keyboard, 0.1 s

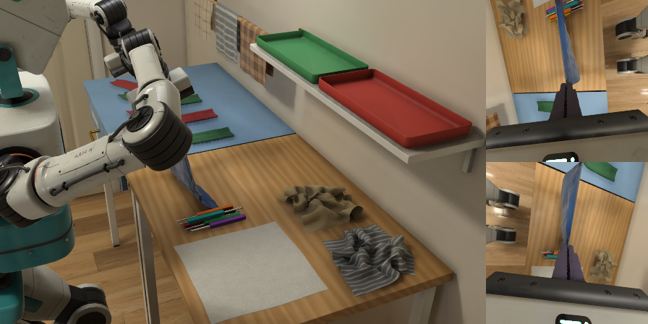R -139 579 1104, 22 93 28, 86 -32 39, 2. L -219 579 1292, 35 93 -2, -86 32 -39, 2. Base. Camera 1554, 0 50 87, 100 0 0

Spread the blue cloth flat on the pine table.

R> a2 r9 s1 i1 l1 x2 L> a3 r9 s1 l1 z2
